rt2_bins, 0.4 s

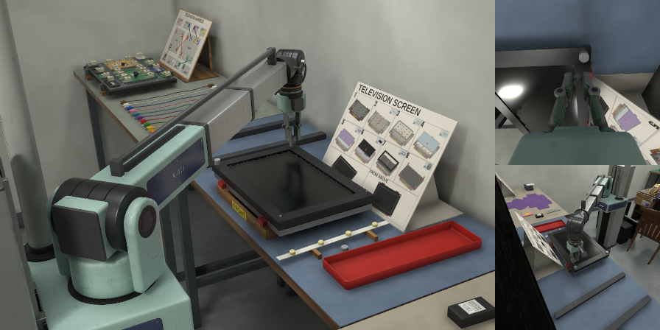R 744 596 919, 0 0 -100, 100 0 0, 17. Base. Camera -118 -1017 1632, 37 84 -40, 90 -43 -6

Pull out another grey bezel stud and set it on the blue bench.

0 126 176 104 128 128 128 255 128 128 128
